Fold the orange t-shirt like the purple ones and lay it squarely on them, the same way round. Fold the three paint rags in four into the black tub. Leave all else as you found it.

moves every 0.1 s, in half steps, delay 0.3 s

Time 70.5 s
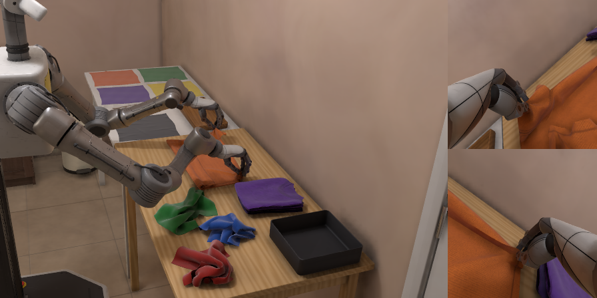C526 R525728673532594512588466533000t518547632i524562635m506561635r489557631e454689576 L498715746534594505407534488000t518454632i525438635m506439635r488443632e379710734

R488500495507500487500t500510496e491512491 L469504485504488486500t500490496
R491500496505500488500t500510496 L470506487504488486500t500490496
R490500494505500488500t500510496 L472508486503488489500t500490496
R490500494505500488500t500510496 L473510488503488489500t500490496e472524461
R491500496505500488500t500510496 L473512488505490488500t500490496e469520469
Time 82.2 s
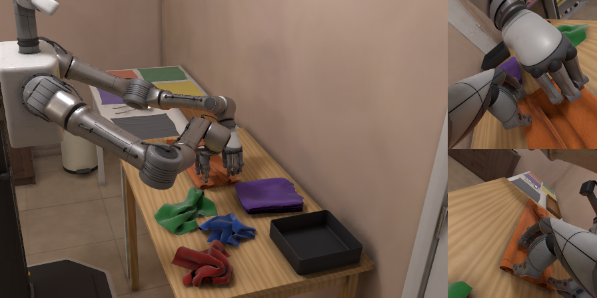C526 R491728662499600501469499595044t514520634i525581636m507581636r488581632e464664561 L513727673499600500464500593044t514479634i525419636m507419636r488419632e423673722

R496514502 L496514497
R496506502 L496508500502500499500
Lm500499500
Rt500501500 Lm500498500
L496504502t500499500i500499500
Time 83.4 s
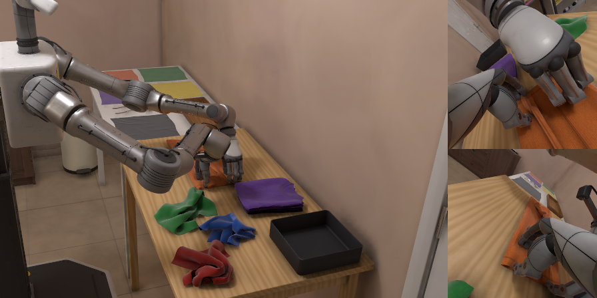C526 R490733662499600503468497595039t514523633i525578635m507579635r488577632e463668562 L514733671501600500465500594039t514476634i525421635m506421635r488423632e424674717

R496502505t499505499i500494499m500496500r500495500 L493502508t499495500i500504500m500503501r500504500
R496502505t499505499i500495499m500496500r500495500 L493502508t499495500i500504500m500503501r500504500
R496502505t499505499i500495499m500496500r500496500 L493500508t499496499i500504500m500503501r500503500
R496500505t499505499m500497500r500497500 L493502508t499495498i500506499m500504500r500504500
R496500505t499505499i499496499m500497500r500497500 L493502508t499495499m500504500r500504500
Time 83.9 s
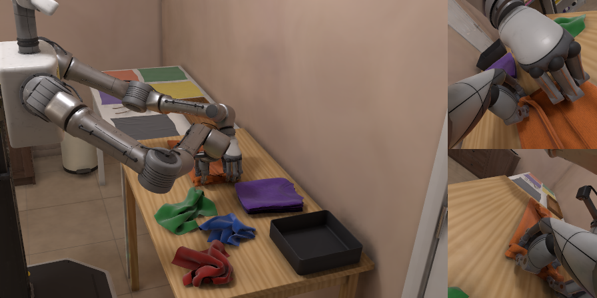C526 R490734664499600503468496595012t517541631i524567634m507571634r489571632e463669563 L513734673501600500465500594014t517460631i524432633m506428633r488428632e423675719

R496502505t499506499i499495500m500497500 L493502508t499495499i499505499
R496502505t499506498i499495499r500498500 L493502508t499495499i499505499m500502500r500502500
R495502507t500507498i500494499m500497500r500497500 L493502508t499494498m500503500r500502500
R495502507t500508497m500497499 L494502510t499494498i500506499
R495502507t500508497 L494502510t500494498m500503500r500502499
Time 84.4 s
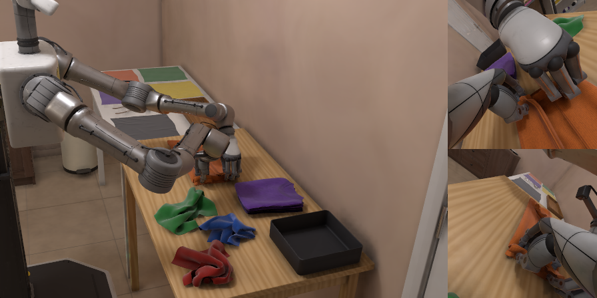C526 R489734665499600503468496595007t517542631i524564634m507566634r489565632e463669563 L513734674501600500465500594007t518457631i524435634m506432634r488434632e422676720

R495502507500498500500t500509497i499494498m500497499r500498499 L494502510t500493498
Rt500509498 L493502508t500493498i499506498m500503500r500502500
R494502506t500509497 L493502508t500492498r500502500
R495502507t500509497r500498500 L493504508t500492498i499507498m500504499
Rt500510497i499493498 Lt500492497r500502500
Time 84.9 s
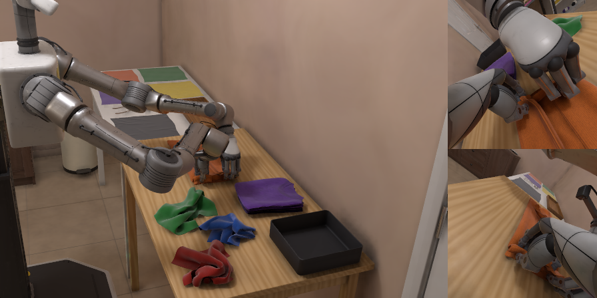C526 R489733667499600503468496595006t517542632i525563634m507565634r489563632e463669564 L512733675501600500465500594005t518457631i525436634m506434634r488436631e422676722

Rt500510497 Lt500492497i499508498m500504499
Rt500510497m500497499 Lt500492497
Rt500510497 Lt500492497
Rt500510497 Lt500491497m500504499r500502500
Rt500510496m499496499r500498500 Lt500491497
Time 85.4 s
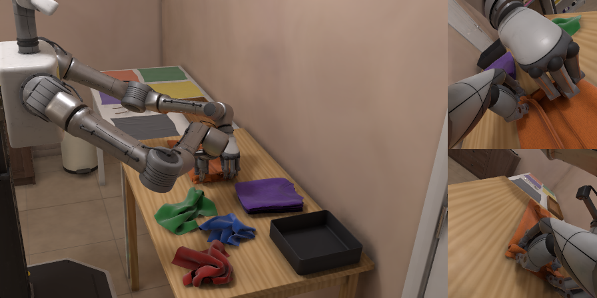C526 R489733668499600503468496595005t517542632i524563635m507564634r489562632e464670565 L512733676501600500465500594005t518457632i525437635m506435634r488438632e421677723

Rt500510496 L496502505t500491497
R496500502t500510496i499492497 L496500505t500491497i499508497
R496496505t500510497 L495496507500500500500t500491497m500504499
R496492505497502499500t500511497 L493492508498500501500t500490497
R495488507t500511497 L493488508497500499500t500490497
R493484508496500497500t500511496 L493484508t500490497m500504499
R493480508496500497500t501511496m500496499r500498499 L493480508497500499500t500490496i499509497r500501499
R493478508t501511496 L493480508497500499500t500490496r500502499
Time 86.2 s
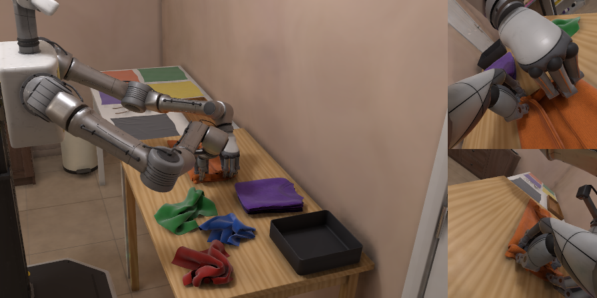C526 R488733668499600502468497595005t517542633i524563635m506564634r489561632e464669565 L511732677500600499465501594004t518457632i525437635m506436635r488440632e421677724

R493480508497502499500t501511496 L493480508497500499500t500489496m500505498
R494480510495502498500t501511496i499491497 L493480508497500499500t500489496
R494480510495500498500t501511496 L493480508496500497500t500489496
R494480510t501511496 L493480508t500489496
R493482508497500499500t501512496 L493482508497500499500t500489496
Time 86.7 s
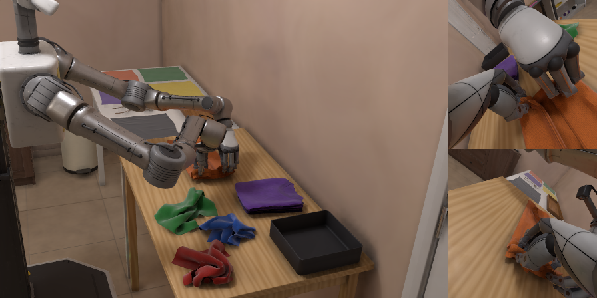C526 R487728670500600499469501595005t517542633i524563635m506563635r488560631e465667567 L511728679501600497465503594004t517457632i525437635m507436635r488441631e420678728

R494484506t501512496 L495482507496500500500t500489496
R494486506497502499500t501512496 L495486507t500489496
R496488505t501512495m500496498 L496488505t500489496
R496492505497500499500t501512495 L496492502t500489496
Rt501512495 L496494502t500489496
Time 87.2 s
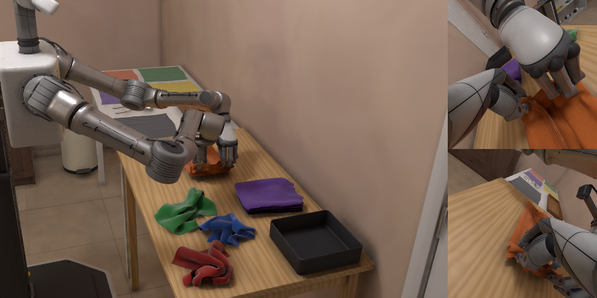C526 R486723672501600496469504595005t517542633i524563635m506563635r488560631e467664569 L510723681502600494465506593004t517457632i525437635m507436635r488441631e419678732

Rt501512496 Lt500489496
Rt501512496 Lt500489496
Rt501512496 Lt500489496
Rt501512496 Lt500489496
Rt501512496 Lt500489496
R496498502t501512496 Lt500489496
Rt501512496 L496498502t500489496
Rt501512496 Lt500489496
Rt501512495 Lt500489496
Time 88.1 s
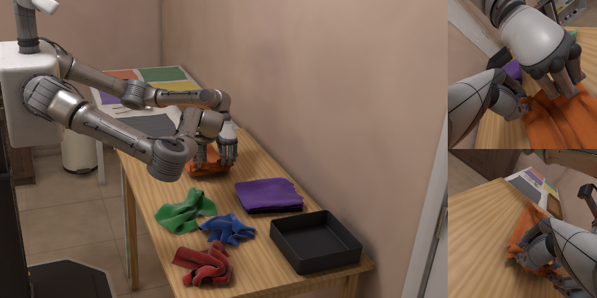C526 R486722673501600495470505595005t517542633i524563635m506563635r488560631e468664570 L510722682502600494465506593004t517457632i525437635m507436635r488441631e418678733

Rt501512495 L496496502t500489496
Rt501512495 Lt500489496
R496492505t501512496 L496492505499500498500t500489496
R494482510499500498500t501512496 L492482511496500497500t500489496
R490470519497500499500t501512496 L489470517495500498500t500489496
R487460526496500500500t501512496 L486460524495500498500t500489496
R486456528495500498500t501512496 L486456528492500498500t500489496
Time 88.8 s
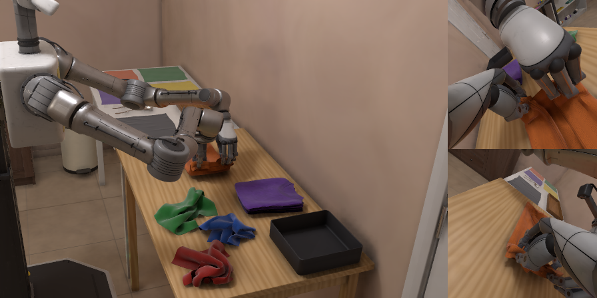C526 R486721673501600495470505595005t517542633i524563635m506563635r488560631e468663570 L509721682503600493465507593004t517457632i525437635m507436635r488441631e418678733

R485454531496500497500t501512496 L484456534492500498500t500489496
R484456534495500498500t501512495e517476539 L484458534492500498500t500489496
R482462535495500498500t501512495e516476542 L484462534492500498500t500489496
R482470535495500498500t501512495e513482541 L483470536492500498500t500489496
R484476534496500497500t501512496 L482476535492500498500t500489496
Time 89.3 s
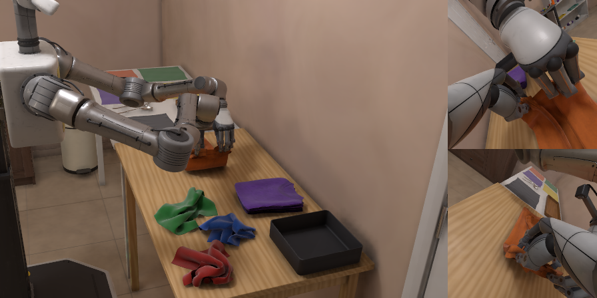C526 R483711680503600491470509595005t517542633i524563635m506563635r488560631e471659576 L506711689505599487465514593004t518457632i525437635m507436635r488441631e415679741

R485478535496500497500t501512496 L483480536492500498500t500489496
R483480536495500498500t501512496 L483480536492502498500t500489496e486496528
R483482539495500498500t501512496 L483484539492502498500t500489496
R481484540495500498500t501512496 L481486540490500499500t500489496
R481488540495500498500t501512496 L481488540490500499500t500489496
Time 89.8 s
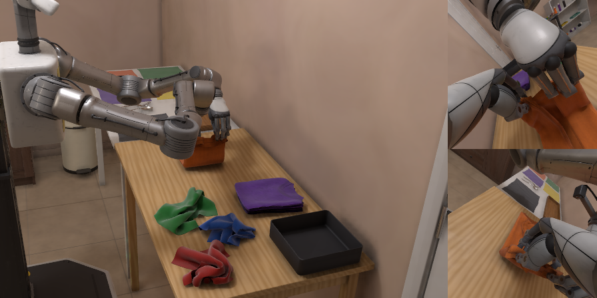C526 R479704689504599486470514594005t517542633i524563635m506563635r488560631e474654586 L503704698508598480465522591003t518457632i525437635m507436635r488441631e410680750

R481490540496500497500t501512495 L482490542491500496500t500489496
R481496540496500497500t501512495i499491497 L481496540491500496500t500489496
R480500543494500497500t501512495 L480500543491500496500t500489496
R478504544494500497500t501513496m500496499 L479506545490500499500t500489496
R479508545494500497500t501513496 L477510546489500497500t500489496
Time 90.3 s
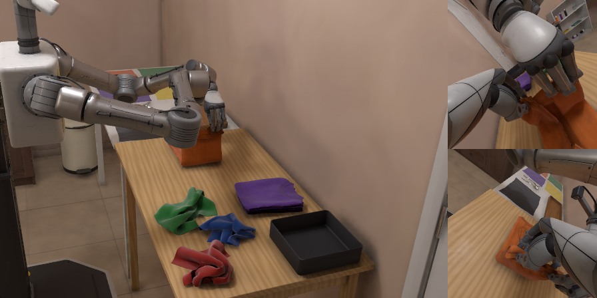C526 R475701700506598481470519593005t517542633i524563635m506563635r488560631e476651598 L498701709511595472466530589003t518457632i525437635m507436635r488441631e404681757

R479512545495500498500t501513496 L479512545489500497500t500489496
R478514544495500498500t501513495i499491497m500496498r500498500 L479514545489500497500t500489496
R481514540495500496500t501513495 L480516543491500496500t500489496
R482516537495500496500t501513495 L482516537491500496500t500489496
R482518535495500498500t501513495 L484520534492500498500t500489496
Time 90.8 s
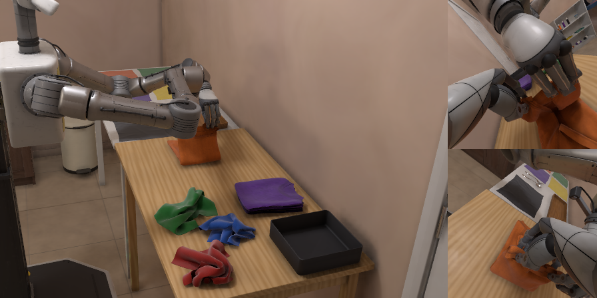C526 R470704713507597475471526592005t517542633i524562635m506563635r488559631e475651614 L493703721514592462467540586003t518457632i525437635m507436635r488441631e397685763

R485520531495500498500t501513495 L485522531492500498500t500489496
R486524528496500497500t501514495 L486524528492500498500t500489496
R486528528496498497500t501514495 L486530528492500498500t500489496
R487530526496498497500t501514495 L485532526492502498500t500489496
R487532526496500497500t501514495 L487534526492500498500t500490496
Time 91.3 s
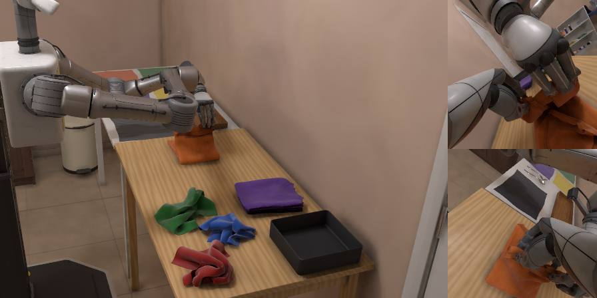C526 R466709723509595469471532590005t517541633i524562635m506562635r488558632e471652627 L489709731518587455469548582003t518456632i525437635m507436635r488441631e391689766

R487532523t501514495 L487532523494500497500t500490496
R489530517497500499500t501514495 L490530519495500498500t500490496
R491524512496500497500t501514495 L492522514495500498500t500490496
R494516510t501514495e489500522 L493516508t500490496
R496510505t501514495 L496510505t500490496
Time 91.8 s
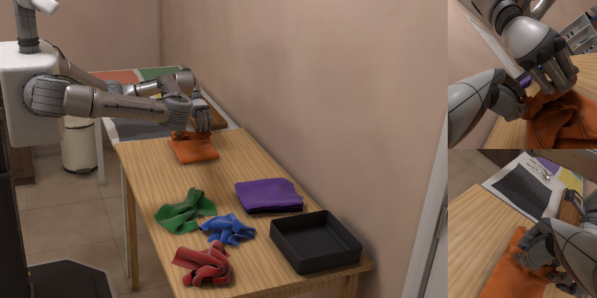C526 R462718730510593466471536589005t517541633i524562635m506562634r488558632e467656637 L486718739520583448471555578003t518456632i525437635m507436635r488441631e387692766

Rt501514495 L497504499500500500500t500490496
Rt501514495 Lt500490496
Rt501514495 Lt500490496
Rt501514495 Lt500490496
Rt501514495 Lt500490496
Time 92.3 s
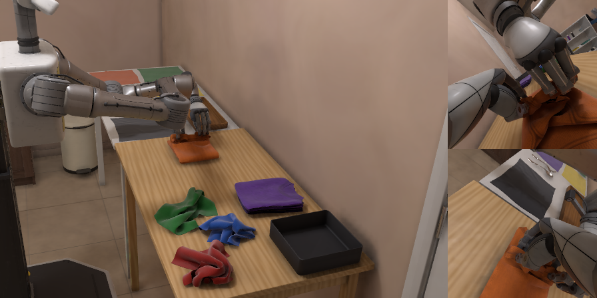C526 R462722732511593464472537588005t517541633i524562635m506562634r488558632e464657641 L485722741520582446471558576003t518456632i525437635m507436635r488441631e387692765

Rt501514495 Lt500490496
R500498496t501514495 L500496496t500490496
Rt501514495 Lt500490496
Rt501514495 Lt500490496
R498496496t501514495 Lt500490497
Rt501514495 Lt500490497
Rt501514495 Lt500489496
R498500501t501514495 L497500499t500489496
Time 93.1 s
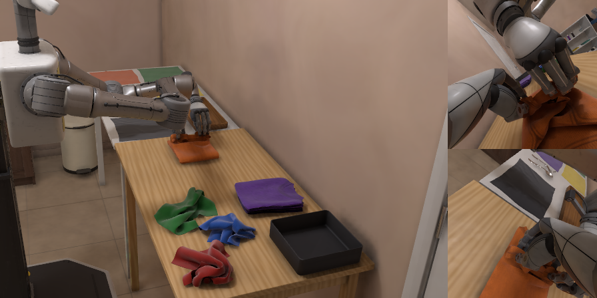C526 R462722732511593465472537588005t517541633i524562635m506562634r488558632e465657641 L485721741520582446471557577003t518456632i525437635m507437635r488441631e387692765

R497504504t501514495 L497502504t500489496
R495506507t501514495 L495504507t500490496
R496506509t501514495 L494506510t500490496
R494506510t501514495 L495506512t500489496
R494506510t501514495 L497506511t500489496
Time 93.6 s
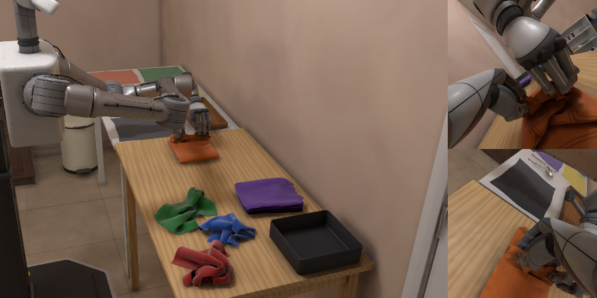C526 R462722733511593465472537588005t517541633i524562635m506562634r488558632e464657641 L485722742520582446471557577003t518456632i525437635m507437635r488441631e387692765

R494506510t501514495 L494506510t500490496
R494504510t501514495 L494504510t500490496
R496504509503500501500t501514495 L496502509505500502500t500489496
R497502506505500502500t501513495 L497500506511500503500t500490496
R496502505511500503500t500509497i500494498m500498499r500501500 L496498505519500506500t500494498i499506498m499503499r500499500
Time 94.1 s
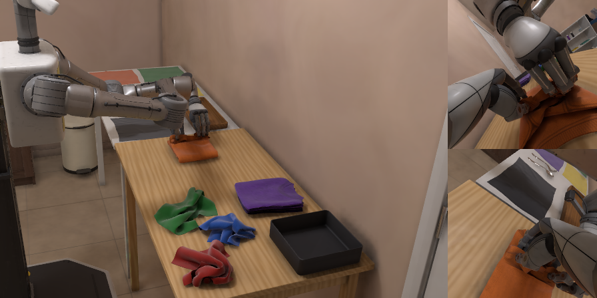C526 R460725736511593464472537588005t517541633i524562635m506562634r488558632e462658645 L484725745520582446471558576003t518456632i525437635m507437635r488441631e387691766

R496502505516500505500t500501499i500499499m500501500r500505500 L495498503525500509500t499502501i499501500m499500500r500495500
R497500504519500506500t499492501i500506501m500506501r500509500 L496498502529500512500t498511502i500494500m500494500r500489500
R496500502519500506500t499495501i500503501m500502501r500505500 L498498501532500512500t499508502i500497501m500497501r500494500
R496500505519500506500t499492501i500505500m500504500r500506500 L496498502531500511500t498509501i500494500m500495500r500494500
R496502505519500506500t500497500i500501500m500501500r500502500 L496498505529500512500t500503500i500498500m500499500r500499500
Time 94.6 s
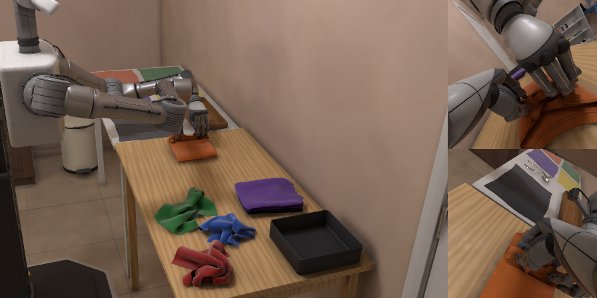C526 R460726739508596473471528591007t517540633i525563635m506564635r488562632e462661644 L483726748515590460468543584006t517459633i525437635m506436635r488438631e387690768

R495502507522500506500t499496500i500504500m500505500r500505500 L495498507529500512500t499504500i500496500m500496500r500496500
R494502510522500506500t500499500i500501500m500502500r500501500 L494498510528500510500t500501500i500499500m500499500r500499500
R492500511522500506500t499496500i500504500m500504500r500504500 L492500511528500510500t499504500i500496500m500496500r500496500e510478510
R492500514520500507500t500499500i500502500m500501500r500501500 L492500511528500510500t500501500i500499500m500499500r500498500
R492500515517500507500t499496500i500505500m500504500r500504500 L492498514523500508500t499503500i500496500m500496500r500496500
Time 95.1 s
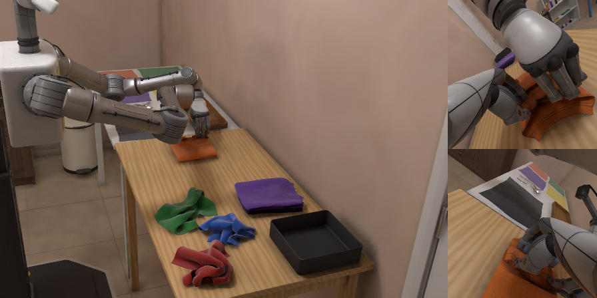C526 R458727742503600491470509595021t515532634i525569635m506570635r488570632e463667636 L482726751505599486465515593023t515469634i525430635m506430635r488430631e388686771

R491500516514500504500 L492498515515500506500
R491502516508500502500 L491498516508500502500
R490500519 L489498517
R490498524 L488498520503500501500
R490498524502500499500 L489498522
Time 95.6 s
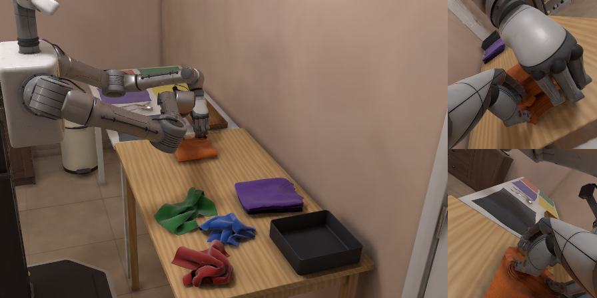C526 R456727747498600506469493595031t515527634i525574635m506574635r488574632e461674633 L480727756498600506465494593031t515472634i525426635m506425635r488425631e389682773

R491498521 L490500519
R490498519503500501500 L491498516
R492498514 L492498515
R490496507r500501500 L494496515t500501500
R491488500502502499500 L497490511503500501500
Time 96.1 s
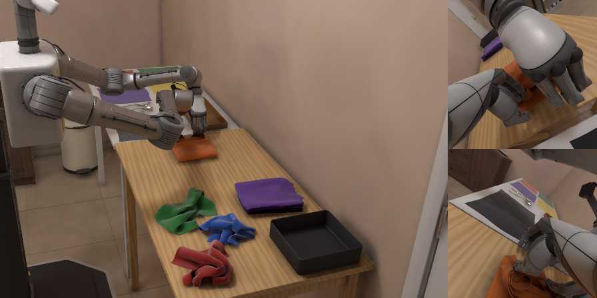C526 R454728754497600507469492595031t515527634i525575635m506575635r488575632e459674639 L477727762497600507465492593031t515473634i525425635m506425635r488425631e387681775

R489480497t500499500i500501500m500501500 L499480510t500501500i500499500m500499500r500499500
R488468495500504500500 L500466509t500501500
R485456494500506500500t500498500i500501500m500501500r500501500e511480499 L502456508t500501500i500499500r500499500
R485450494500506500500m500501500 L504452507t500501500
R487452493500506500500i500501500m500501500r500501500 L503452505t500501500i500499500m500499500r500499500
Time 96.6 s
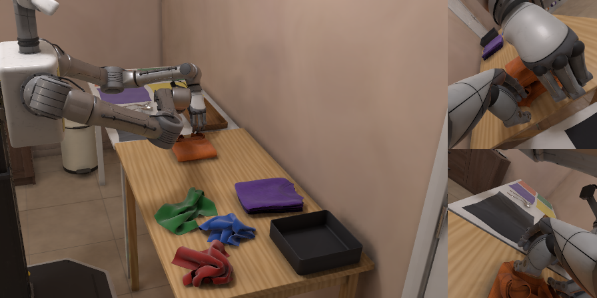C526 R452725756497600509470491595032t515527634i525575635m506575635r488576632e458674641 L476725766497600508465491593033t515474634i525425635m506425635r488424631e386679777

R489460492500506500500 L505460504
R491470496500504500500 L504470503
R494482497 L500484500
L499492498
hold
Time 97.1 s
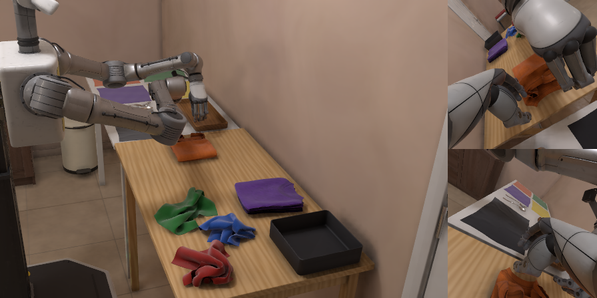C526 R449713755498600509476491597035t514525634i525576635m506576635r488577632e461670639 L478713769497600508465491593035t514475634i525423635m506423635r488423631e388673779

hold
R503492485500504500500 L499496494t500501500r501499500
R506486469497508499500t500499500m500501500r500501499 L500494491t500502500i500499500m500499500
R507480455497510499500 L500494487503500501500r500498500
R510476447497512499500i500501500 L499494485i500499500m500499500
R513474436496514500500 L498494483505500502500t500502500i500498500m500498500r500498500
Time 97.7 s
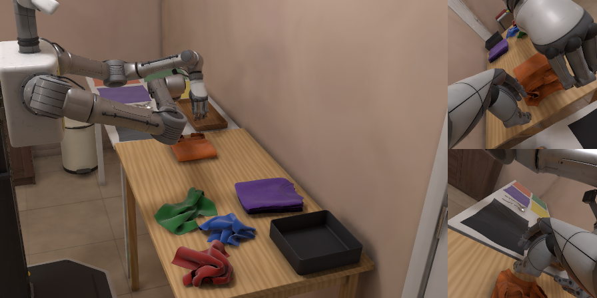C526 R449712754498600508477491597035t514525634i525577635m506576635r488577632e462669638 L478712769497600508465491593035t514475634i525423635m506423635r488423631e389672779

R515472431494516501500t500499500m500501500r500501500 L499496482505500502500r500499500
R516468425496518500500 L500496479505500502500t500502500i500498500m500498500r500498500
R517468418496520500500i500501500 L499494478505500502500r500499500
R517470413494520501500 L499496478505500502500t500502500i500498500m500498500r500498500
R518470413494520501500t500499500r500501500 L498498476506500503500r500499500
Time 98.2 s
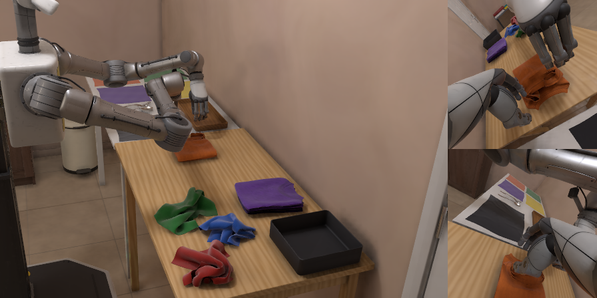C526 R452706739499600505490495599037t514524634i525577635m506578635r488578631e467669625 L478711765496599512465488593040t514478634i525421635m506421635r489420631e389673778

R517474411494520501500 L497498474508500502500r500499500
R519476410496520500500 L495498471508500502500t500501500i500499500m500499500r500499500
R518478413496520500500 L490500465511500503500t500501500
R518484415496520500500 L487502459512500505500t500501500i500499500m500499500r500499500
R518488415498518501500 L486504458513500507500t500501500i500499500r500499500
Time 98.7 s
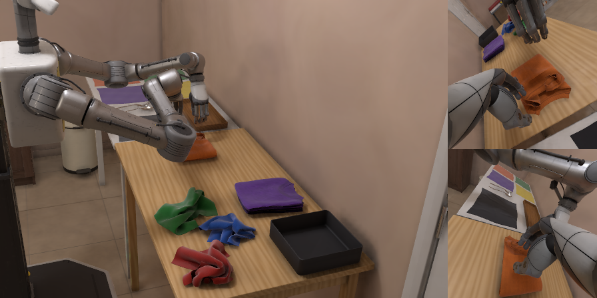C526 R457698716500600502509498600039t514523634i525578635m507578635r488579631e471668605 L478711760494598517465481592045t514480634i525419635m506419635r489418631e391673777

R518492413498518501500e494488417 L486506458515500506500t500501500i500499500m500499500r500499500
R519492405498520501500 L485506456515502506500t500501500
R518492408498520501500e486480412 L485506460512502505500
R511494441498514501500e501448438 L489502476508500502500
Re516414471 L493500492
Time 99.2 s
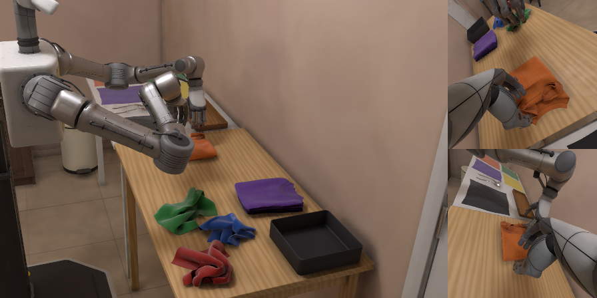C526 R463694693500600501527499596039t514523634i525578635m507578635r488579631e470666583 L475712750489595529466469589047t513481634i525417635m506417635r489417631e392675775

Re520400491
Re517398498
Re513398502 L498498501
Re507404505 Le505498497
Re505410509
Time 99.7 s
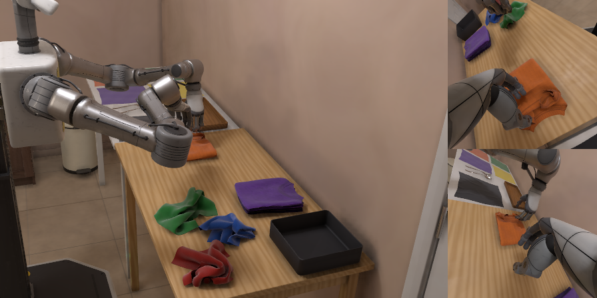C526 R465693681500600500537500593039t514523634i525578635m507578635r488579631e471650569 L473713745487593535467463587048t513481634i525417635m506417635r489417631e393676773

Re501414515
Re499416519
Re496418523
R499498494e493422524 L496498497t500501500r500499500
R507496458500508500500e482442485 L493502488503500501500
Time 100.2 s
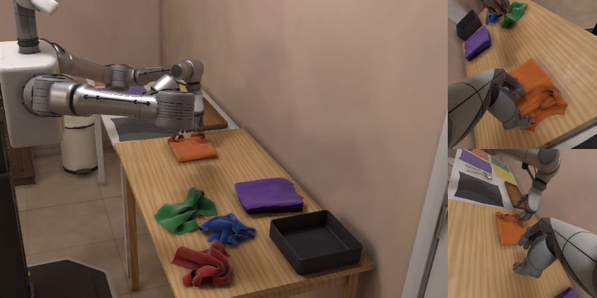C526 R465693680500600500537500593039t514523634i525578635m507578635r488579631e473624571 L473713745487593535467463587048t513481634i525417635m506417635r489417631e393676774

R515492414500520500500e469472430 L489506476508500502500
R521492388500524500500e457492400 L488508474508500502500
R522492386500524500500e450498395 L491506480505500502500
R521494388500524500500e442498402 L493512490
R523496392498526501500e437480414 L496516500
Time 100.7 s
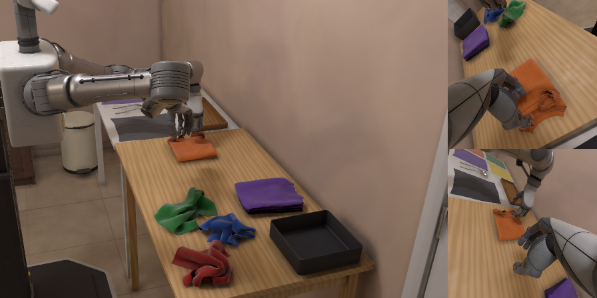C526 R467692672500600500543500590039t514523634i525578635m507578635r488579631e469608566 L472714743486592537468460586049t513482634i525417635m506417635r489416631e394676773

R522496395498526501500e434450438 L496520502
R520494398497524499500e435440451 L496524502500500500500
R519492401497522499500e435458451 L496524502
R519494405498522501500e436480449 L496522502
R517496413498520501500e441498450 L496518502
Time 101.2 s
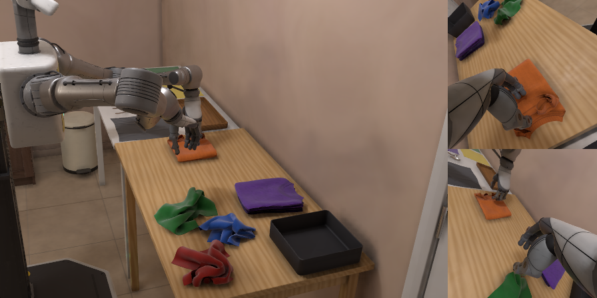C526 R474691641500600501563499578039t514523634i525578635m507578635r488579631e452603541 L471718740485591539468458585049t513482634i525417635m506417635r489416631e393678772

R514496422498518501500 L495514503
R513496432497514499500 L495506507
R510498442497512499500 L493502513
R508496457497510499500e469520476 L491500516
R506496469497508499500e479518482 L490500519
